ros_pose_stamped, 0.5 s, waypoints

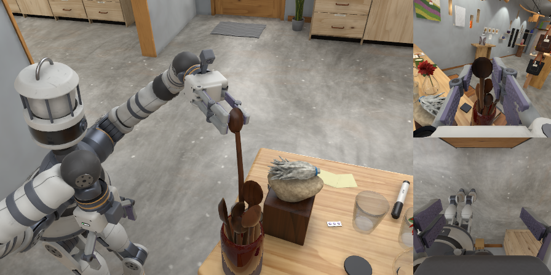R 344 -220 97, 0 0 -100, 0 -100 0, 120. L 570 -34 349, 71 -71 -1, -70 -70 15, 34. Camera 721 -526 746, -30 70 -65, 94 34 -6
right_pose: {position: {x: 0.3445, y: -0.2203, z: 0.0970}, orientation: {x: -1.000, y: 0.000, z: 0.000, w: 0.000}}
right_gripper: {position: 0.1200}
left_pose: {position: {x: 0.5696, y: -0.0339, z: 0.3488}, orientation: {x: 0.677, y: -0.221, z: 0.627, w: 0.317}}
left_gripper: {position: 0.0337}

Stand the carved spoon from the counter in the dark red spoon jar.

right_pose: {position: {x: 0.3445, y: -0.2202, z: 0.0970}, orientation: {x: -1.000, y: 0.000, z: 0.000, w: 0.000}}
left_pose: {position: {x: 0.5840, y: -0.0705, z: 0.2412}, orientation: {x: 0.688, y: -0.233, z: 0.616, w: 0.306}}
left_gripper: {position: 0.0278}
